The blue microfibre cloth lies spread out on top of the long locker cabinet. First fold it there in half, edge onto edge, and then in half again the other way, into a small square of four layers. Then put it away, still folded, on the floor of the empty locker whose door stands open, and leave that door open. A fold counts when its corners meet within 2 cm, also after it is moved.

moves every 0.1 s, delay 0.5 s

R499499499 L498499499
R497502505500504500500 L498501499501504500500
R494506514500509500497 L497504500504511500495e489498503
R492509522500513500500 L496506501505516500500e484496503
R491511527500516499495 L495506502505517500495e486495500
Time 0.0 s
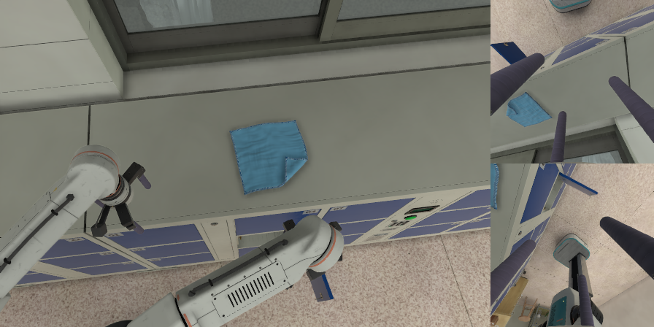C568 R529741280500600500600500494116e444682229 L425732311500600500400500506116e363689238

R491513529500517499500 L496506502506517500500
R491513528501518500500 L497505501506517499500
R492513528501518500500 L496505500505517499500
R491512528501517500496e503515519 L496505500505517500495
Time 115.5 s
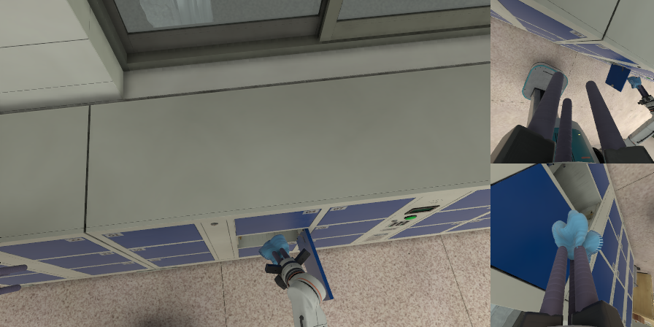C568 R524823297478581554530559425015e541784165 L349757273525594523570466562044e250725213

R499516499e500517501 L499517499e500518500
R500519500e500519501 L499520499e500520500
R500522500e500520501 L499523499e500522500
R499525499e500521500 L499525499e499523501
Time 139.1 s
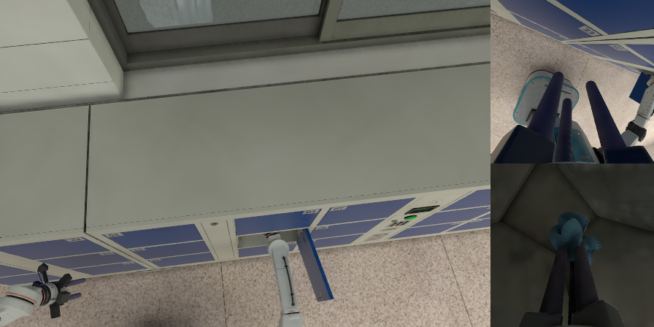C568 R512912375473519594505598482015e536880217 L349853273525594523570466562044e250821213

hold
hold
hold
hold
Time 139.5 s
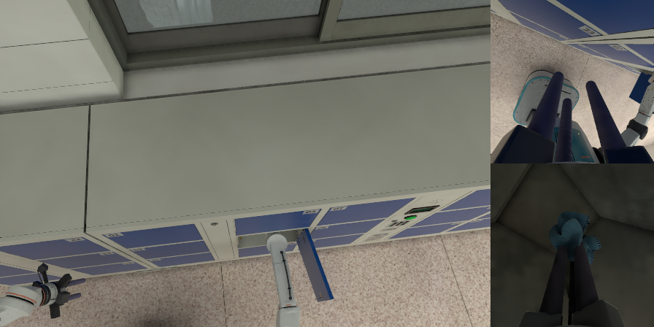C568 R511912379473519594505598481015e533880223 L349853273525594523570466562044e250821213

hold
hold
hold
hold
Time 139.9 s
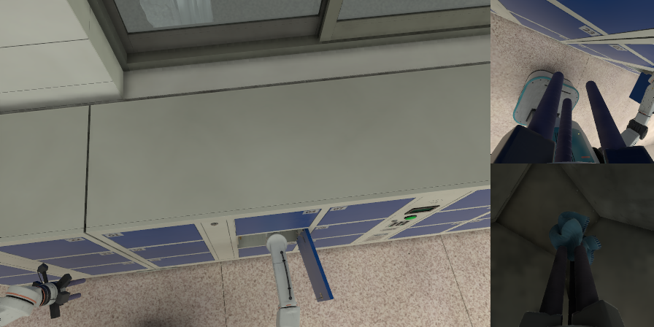C568 R511912379473519594505598481015e533880223 L349853273525594523570466562044e250821212

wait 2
R501507492499500499500
R503515485498500499500
R505519481496500499500
R505522480495500499500
R504524479493500498500
R505525479492500497500
R505523479492500498500
R505524479491499498500
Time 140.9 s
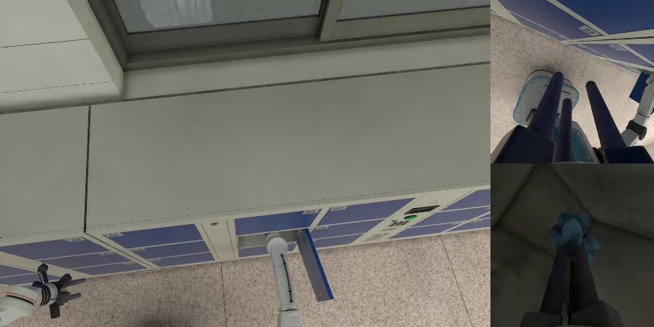C568 R512917375474522594506598479015e534880220 L349853273526594523570466562044e250821213

R505523480491499497500
R505521480491500497500
R505518480491500498500
R506515482492500498500
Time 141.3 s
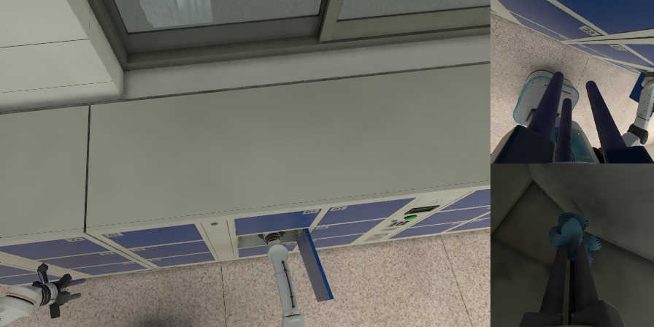C568 R514928366475532591509595469015e537876216 L349853273525594523570466562044e250821213

R505512483494500498500
R503508485495500498500
R502504490
hold
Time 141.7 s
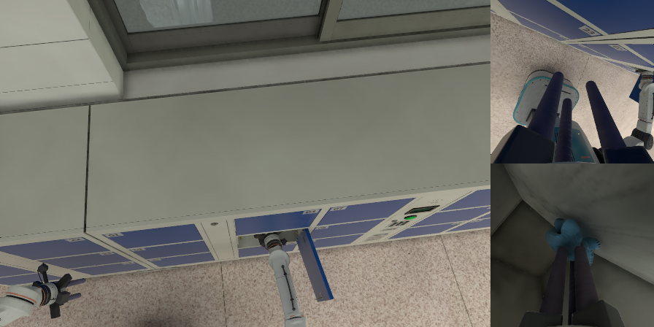C568 R516938357476545586512589457015e539868214 L349853273525594523570466562044e250821213

hold
hold
R500500500499500500511
R499499501
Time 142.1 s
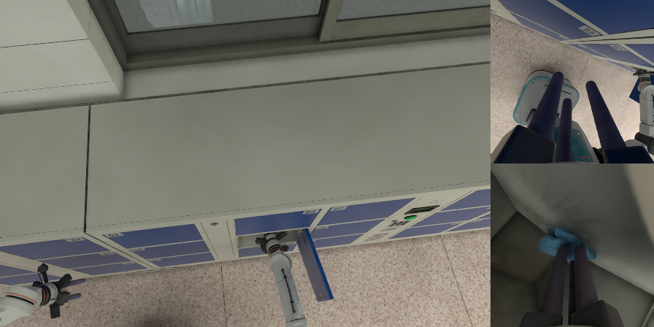C568 R519942350477552582515585450015e540861213 L349853273525594523570466562044e250821213

R499497502500500500522
R499497502
R499497501500500500513
R498496502
R498497502499500500513
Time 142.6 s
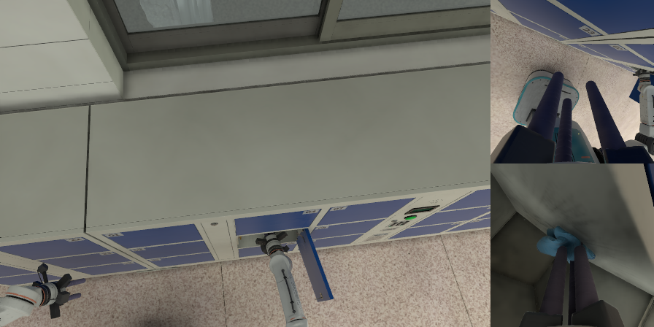C568 R519942350477553582515585449017e540860213 L349853273525594523570466562044e250821213

R498497502
R499496501
R499490500
R499482498
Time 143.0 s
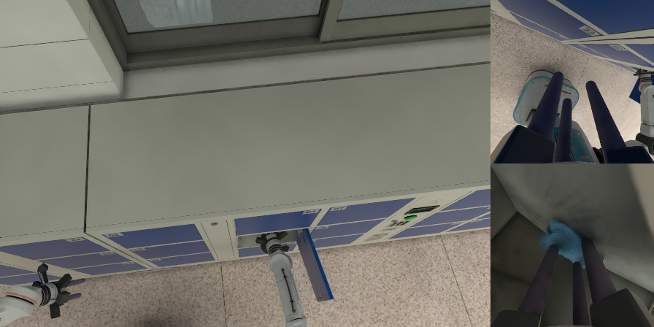C568 R519941351477553582514585449051e540859213 L349853273525594523570466562044e250821213

R500475497
R500473497e501484494
R500474498e501487494
R500478498e500486496
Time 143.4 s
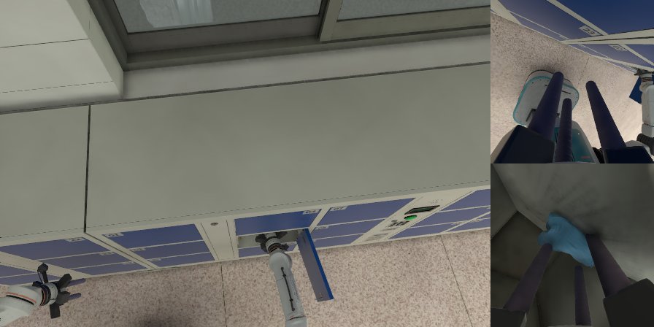C568 R518940351477553581514585448064e540858214 L349853273525594523570466562044e250821213

R500486499e499491500
Re499496501
R500499500
R499497500
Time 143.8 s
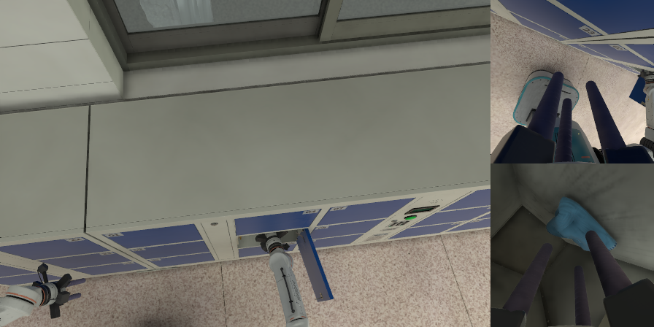C568 R518931351477553581514585449064e540851212 L349853273525594523570466562044e250821213

hold
hold
hold
hold
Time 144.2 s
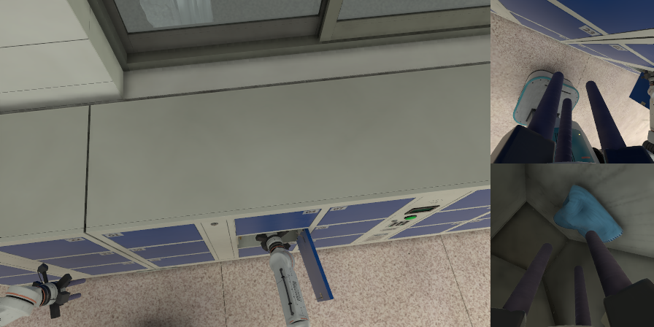C568 R518925350477554581514584448064e540847211 L349853273525594522570466562044e250821213

hold
hold
R499498500
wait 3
R494498496504497499503
R489498494507494498505
R489498493507493498500
R491496494507494498500
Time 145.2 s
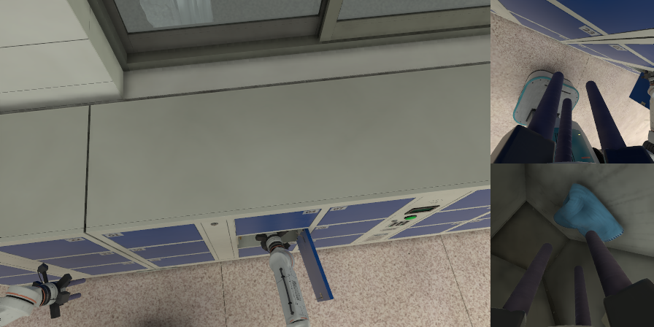C568 R518925350477553581514584448064e540846211 L349853273525594523570466562044e250821213

R492497494506495498500
R491497495506495499500
R491496495506495499500
R491497494506495498500e501510495
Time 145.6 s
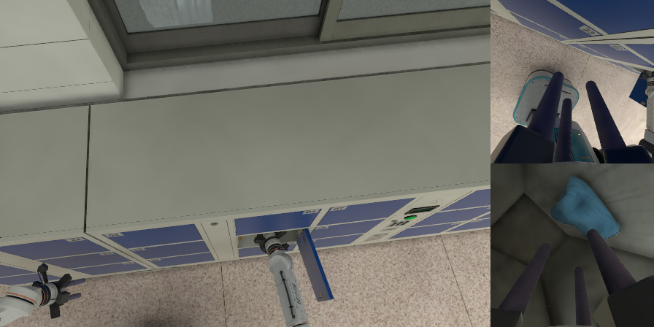C568 R515925349473549583519587455069e541851208 L349853273526594523570466562044e250821213

R492496495505496498500
R495495498503497499500
hold
hold
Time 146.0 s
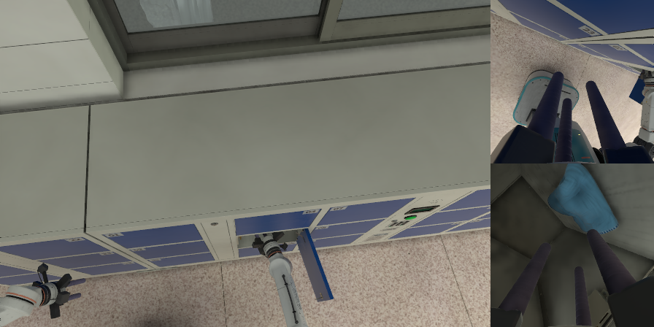C568 R512924347468542585524590464069e543860203 L349853273526594523570466562044e250821213

R500499499
R500499497501500500500
R499500488502500497500
R498501481504500494503
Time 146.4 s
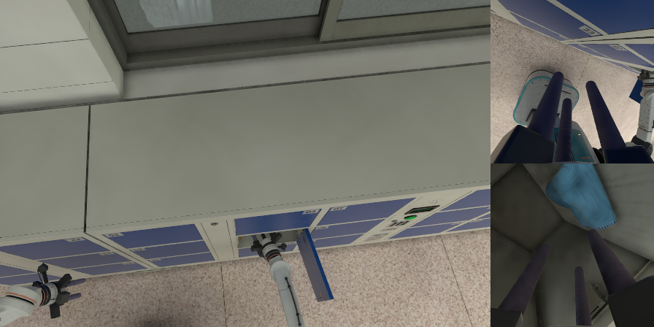C568 R509923345464538585528592471069e543863200 L349853273525594523570466562044e250820213

R499500482504500495500
R499501486503499496500
R499500488502499496500
R499500488502500497500
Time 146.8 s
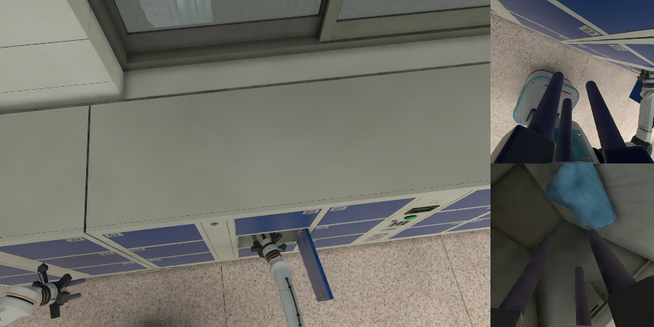C568 R509924344464537586528592472069e543863200 L349853273525594523570466562044e250821213

R500499488503500497500
R498501487503499497500
R499500488502499496500
R498500490502500497500
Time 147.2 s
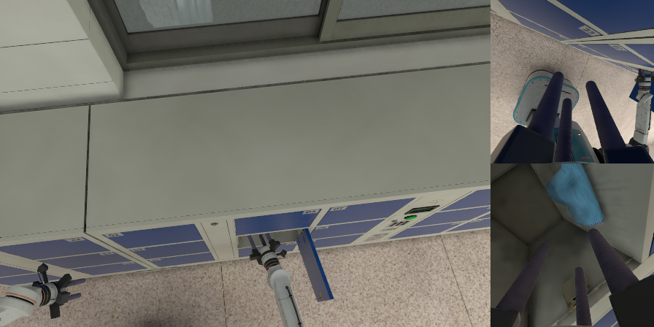C568 R509925337466536587535590476072e544864192 L349853273525594523570466562044e250821213

R499500491503500497500
R499501490503500497500
R498500490502500497500
R498500490502500497500
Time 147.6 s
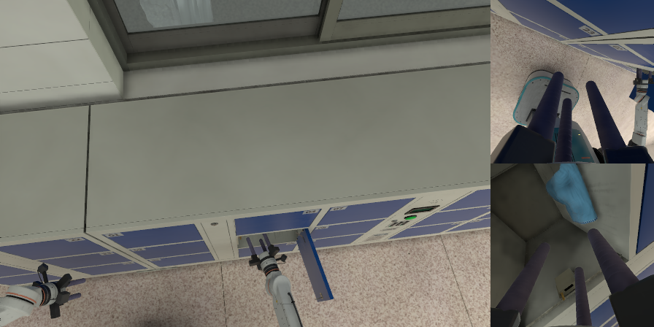C568 R508925332468535588540589479072e545863188 L349853273525594523570466562044e250820213

R498500491502500497500
R499500491502500497500
R498500491502500497500
R496501491503500496500
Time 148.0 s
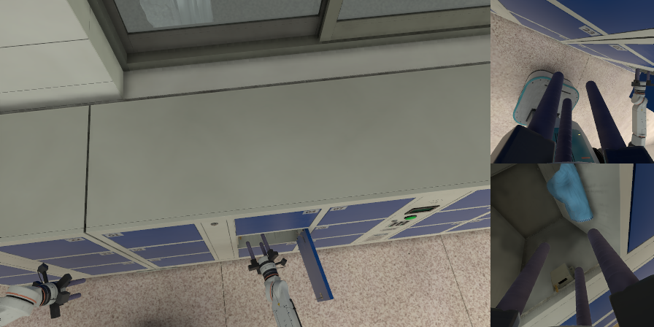C568 R508926328469533589544588482072e545861185 L349853273525594523570466562044e250820213

R494502491503500495500
R494503491503500494500
R494502492503500494500
R493503492503500494503
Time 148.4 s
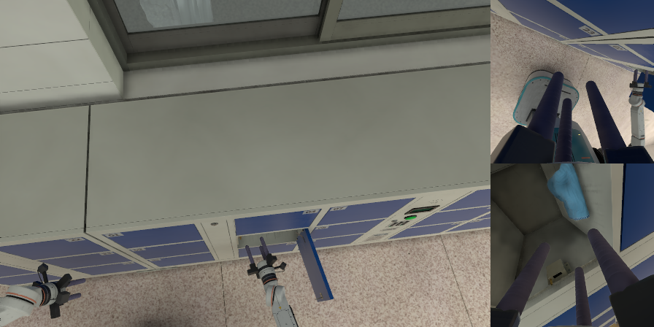C568 R508926324470532590548586485072e545860182 L349853273525594523570466562044e250820213

R490504492504501493500
R486506493505502490500
R484508493506502489500
R484509493506502489500
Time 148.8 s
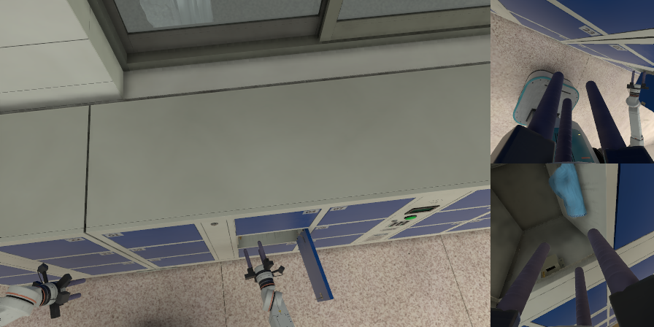C568 R506927320473531591554583488072e545859180 L349853273525594523570466562044e250820213

R485507494505502490500
R492503496503501494500
R497500498
hold
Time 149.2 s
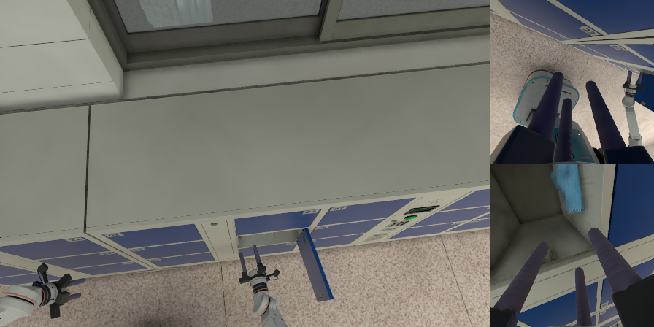C568 R501930317479528594564576492075e545859180 L349853273525594523570466562044e250820213

hold
R508495503497499505500
R515491506495498510500
R516489506495498511500
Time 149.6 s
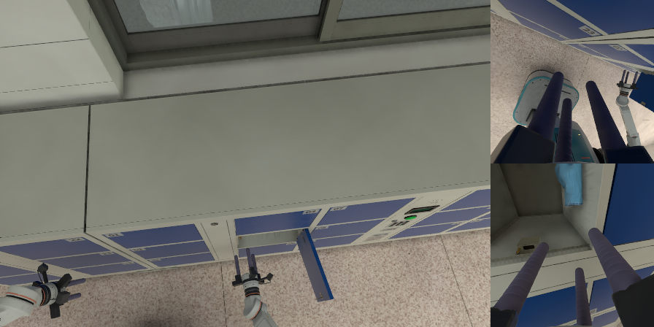C568 R496933315483524596573568495075e545862182 L349853273525594523570466562044e250820213

R515490505495498511500
R514491505495498510497
R510493507496499508500
R507495507496500506500
R505495507497500506500
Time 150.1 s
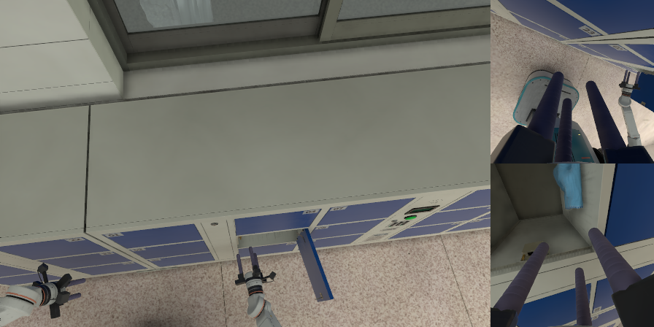C568 R499931316480526594567574494075e545860181 L349853273525594523570466562044e250820213

R505495507497500505500
R505495507497499505497
R504495507498499505500
R503497508498500504500
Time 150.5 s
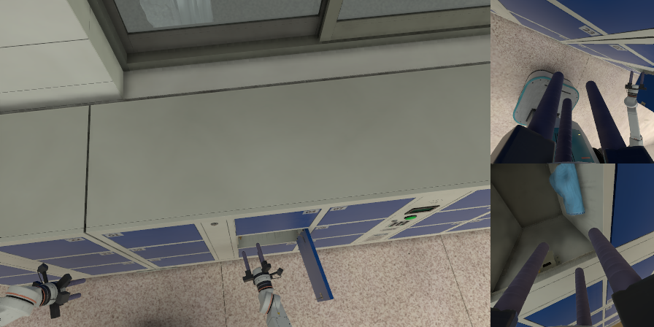C568 R505928319474530592556582489073e545859179 L349853273525594523570466562044e250820213

R501498508498501503500
R501498507498500503500
R500497508498500503500
R500497508498500503500
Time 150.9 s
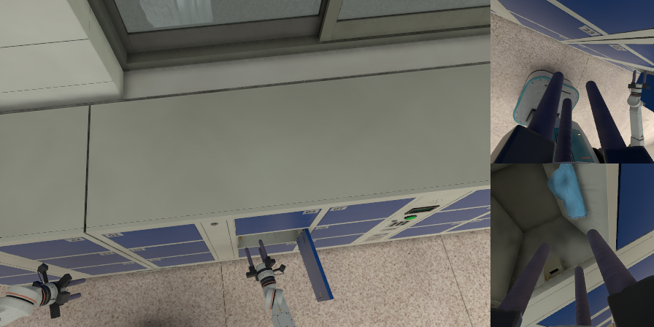C568 R507926322471532590549586486069e545859180 L349853273525594523570466562044e250820213

R500498508498500502500
R501498508498500502500
R501497508498500503500
R500497508498501503497
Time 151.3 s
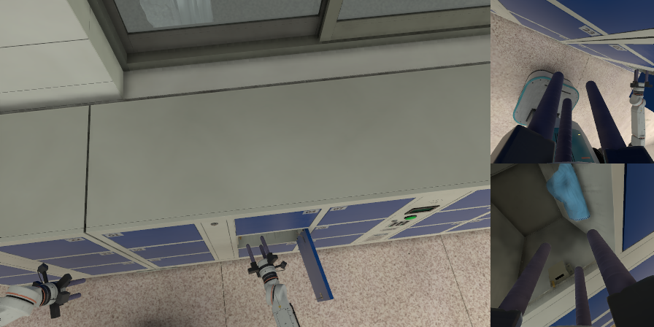C568 R508926326469533589544588483069e545860183 L349853273525594523570466562044e250820213

R500497509498501503500
R501497511498500503500
R501497511497500504497
R501498511497501504500
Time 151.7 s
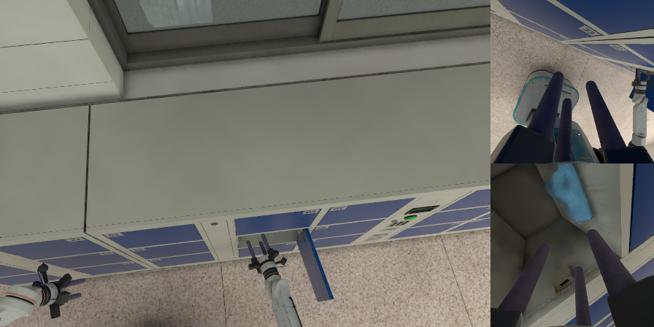C568 R509925330468534588541589480069e545862186 L349853273525594523570466562044e250820213

R500498510498501503500
R500498510498501503500e498504510
R501498511497501503500
R503500513495502503500
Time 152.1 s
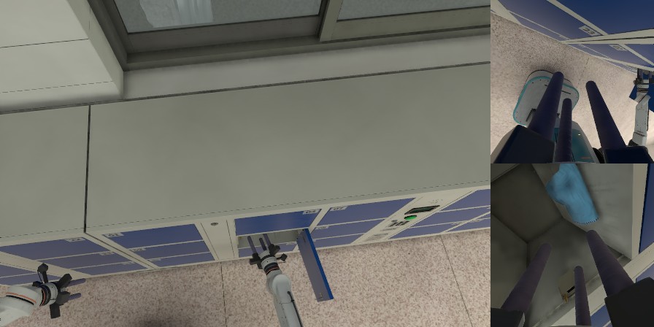C568 R509925334467535587536590477066e545863189 L349853273525594523570466562044e250820213

R505498515495504503500
R505500515495505503500e497494518
R505501515495505503497e497494519
R505502515494506502500e496490519
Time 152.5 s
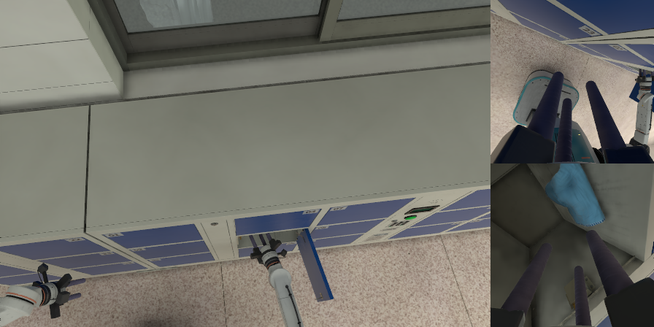C568 R509924339466537587531591474066e544864194 L349853273525594523570466562044e250821213

R506501514494506501500
R506501514494506501500
R507501513494506501500
R507502514494507501500
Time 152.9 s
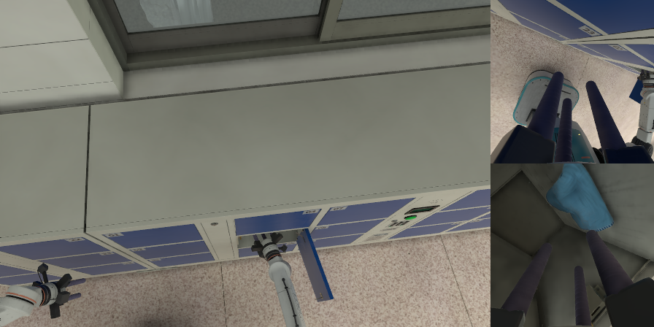C568 R511924345468541585525590466066e543862200 L349853273525594523570466562044e250821213

R508502517493508501500e486473531
R507501514494507501500
R504500506
R501498501499501500500
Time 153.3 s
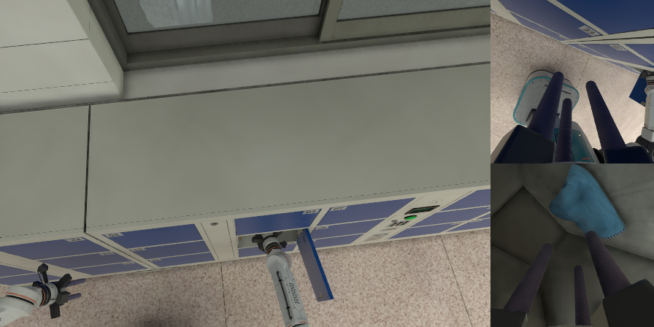C568 R513925352474548584520588456063e541856209 L349853273525594523570466562044e250820213

R500499499
hold
hold
R498504503
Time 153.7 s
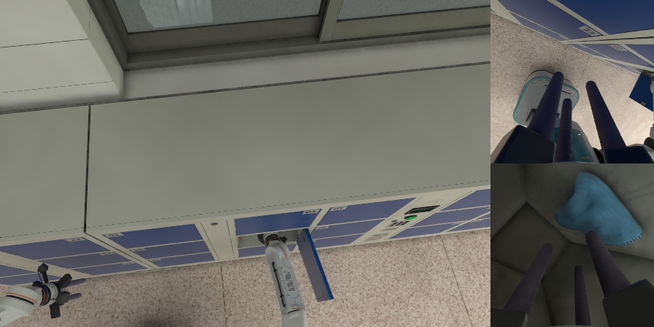C568 R517927359481555581513583446063e537846220 L349853273525594523570466563044e250821213

R498513510499500500500
R498519512
R498520509499500499500
R499518505
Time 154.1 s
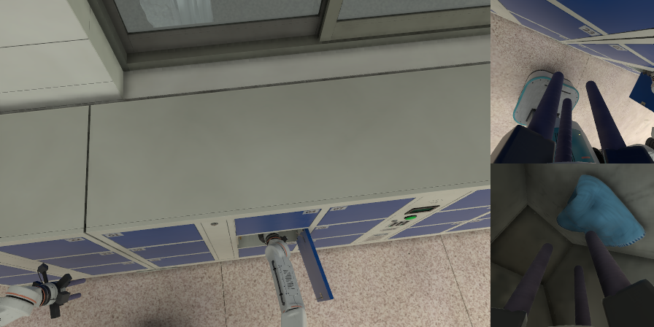C568 R517927359482556581512583445063e536845220 L349853273525594523570466562044e250821213

R500515503500500500488
R500511500
R500505499500500500477
R500503498
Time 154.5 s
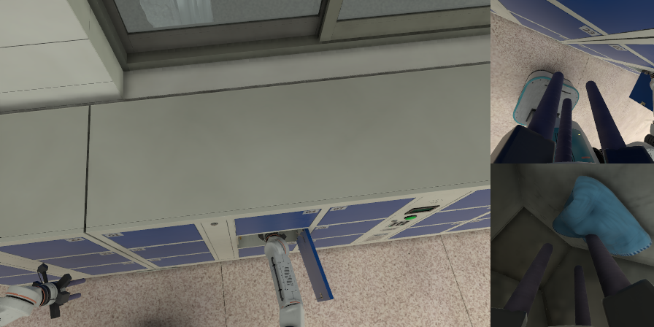C568 R516932363482557580513582444063e535850225 L349853273525594523570466563044e250821213

R500502498500500500489
R500503497
R500503497500500500490
R500503497500500500490
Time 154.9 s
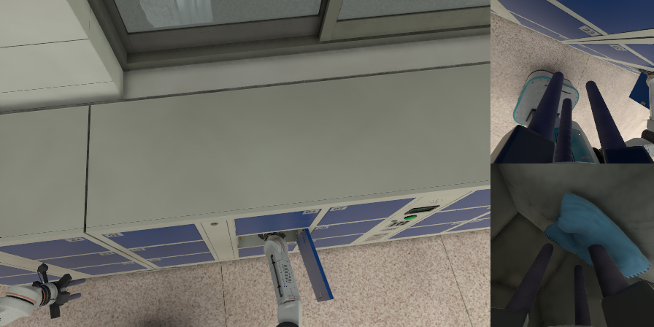C568 R516939364482558580513582444053e534855227 L349853273526594523570466562044e250821213

R500503497500500500490
R500504496500500500490
R500504496500500500490
R500504497499500500490
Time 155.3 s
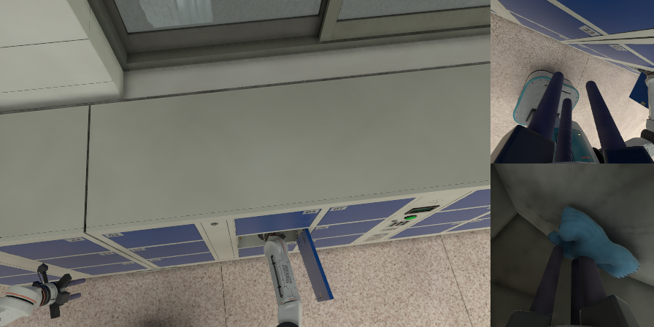C568 R516940364482558580513582444029e534856227 L349853273526594523570466562044e250821213

R500503497499500499491
R500502497
R500501498499500500500
R500496497
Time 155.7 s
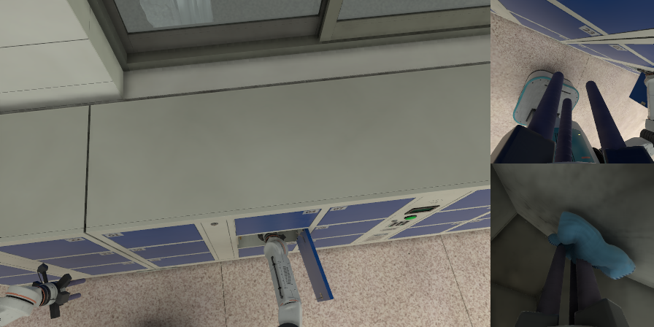C568 R517941363482557580513582445020e534857226 L348853273526594523570466562044e250821213

R500489494501500500500
R500481493502500500500
R500475492503500501500
R500473491503500501500
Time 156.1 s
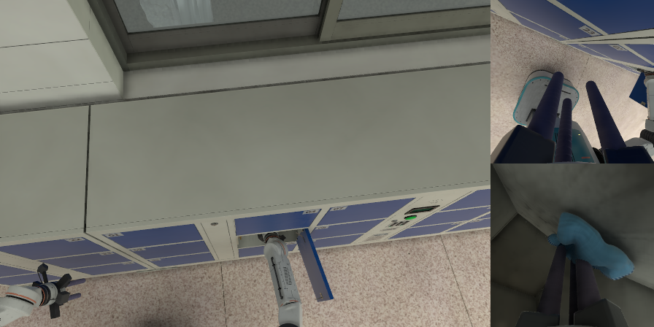C568 R517941363482557580513582445019e534857226 L348853273526594523570466562044e250821213

R501474491503500501500
R501476493503500501500
R500480494503500501500
R499486495
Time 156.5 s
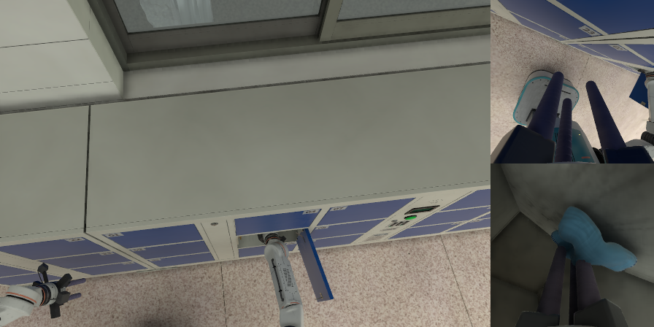C568 R517937361482556581513583446019e536853223 L349853273525594522570466562044e250821213

hold
hold
hold
hold
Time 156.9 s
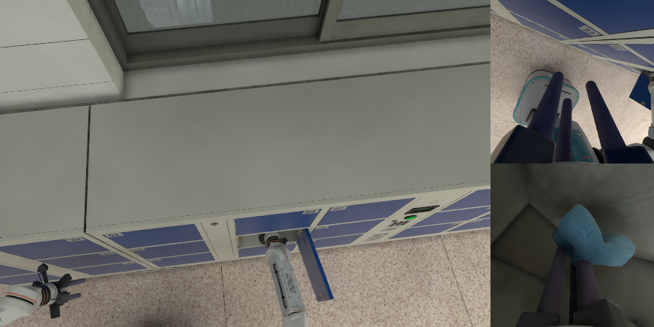C568 R518926357481552583512586450019e538848217 L349853273525594523570466562044e250821213

hold
hold
hold
R501497489500499499500
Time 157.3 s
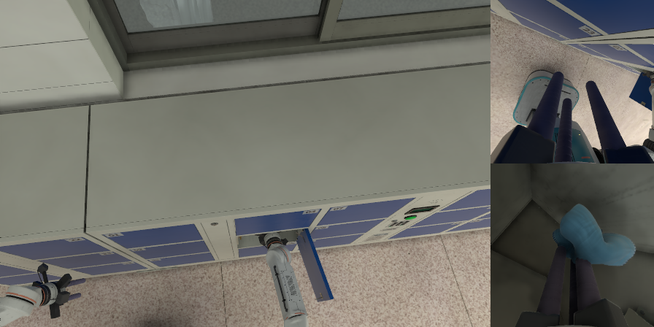C568 R517923356481550584511586451019e539847215 L349853273525594523570466562044e250821213

R503495478499498499500
R504493468498497500500e511508466
R503494460497496500500e513518455
R503494460498496499500
R502494463498496499500
R501495464497496499500
R502495464496496499500
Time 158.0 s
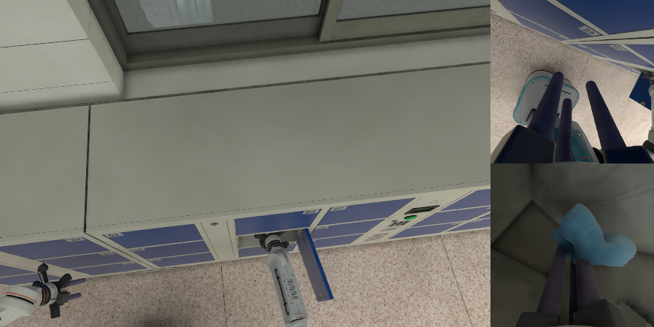C568 R518922351480551584513586451019e540846210 L349853273526594522570466562044e250821213

R503493463495497499500
R503492460492497498500e495528466
R504491457490497496500
R504491455489496496500
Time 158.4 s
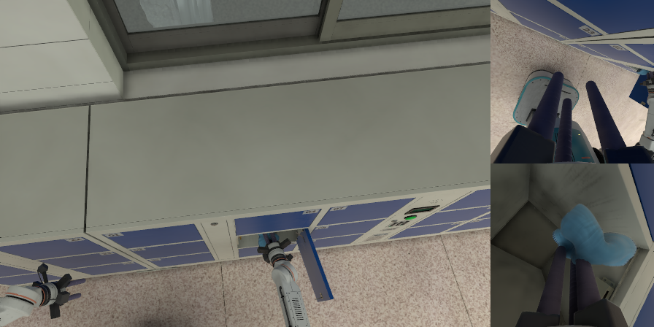C568 R520920335476554581516584448019e545856190 L349853273526594523570466562044e250821213

R504491457489497496500
R503493465491497497500
R502494474493498498500
R501496486
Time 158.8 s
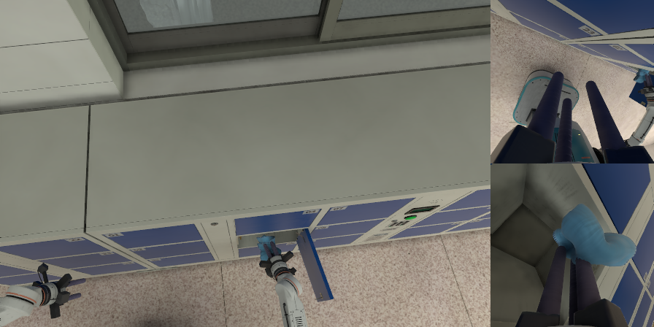C568 R521918319474560575520580443019e543872173 L349853273525594522570466562044e250821213

R500498495498499499500
hold
hold
hold
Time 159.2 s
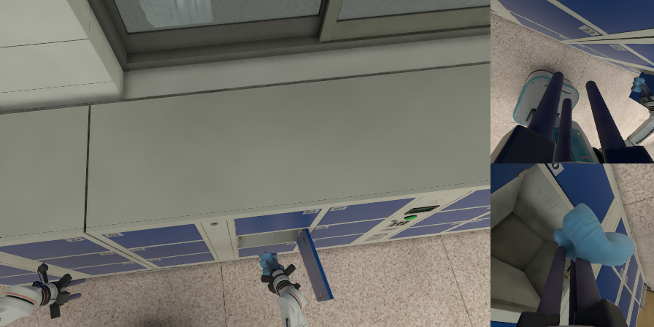C568 R523915301475572565526570433019e540878162 L349853273526594523570466562044e250821213

R500498500 L499498499
R500495500e500498501 L499496499e500497500
R499491499e500494501 L500492499e500493501
R499488499e500489500 L500489499e500489501
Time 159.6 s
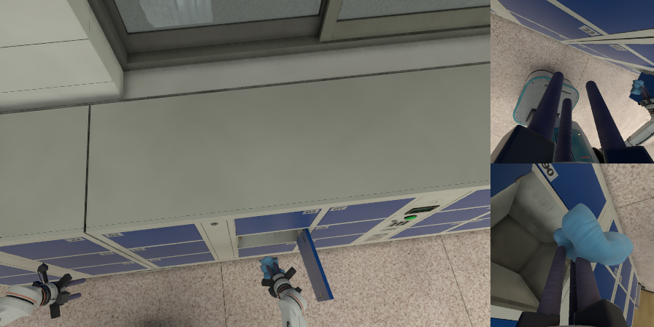C568 R523914298476575562528567431019e540878161 L349853273525594523570466562044e250821213

R499486499e500486501 L499486499e500486500
R500483500e500483501 L499483499e500483500
R500479499500499500500e500480501 L499480500e500481500
R500476499e500479501 L499478500e501479500
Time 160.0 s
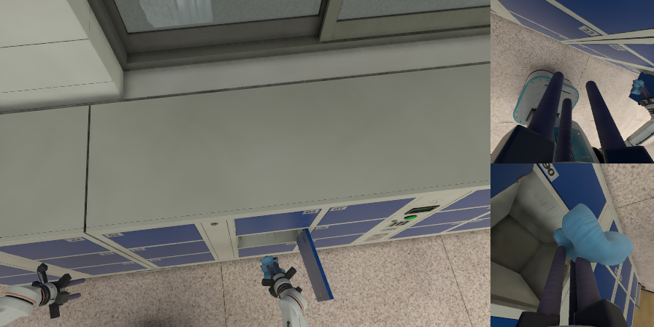C568 R524913298476574562528567431019e540878161 L349852273526594523570466562044e250820213

R499475500e501479501 L500476499e501478500
R499477500e501480501 L500477499e501479501
R499480499e500480500 L499480499e500481501
R499479499e500480500 L499480499e500480500
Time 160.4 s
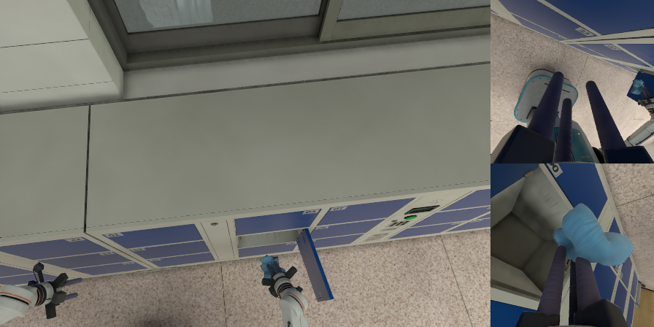C568 R523906298476575562528567431019e540872161 L349845273526594523570466562044e250814213

R499478499e500480501 L499479499e500480500
R500478499e500479501 L499479499e500480500
R500479500e500479500 L499479499e500480500
R499480500e500479501 L500481499e500481501
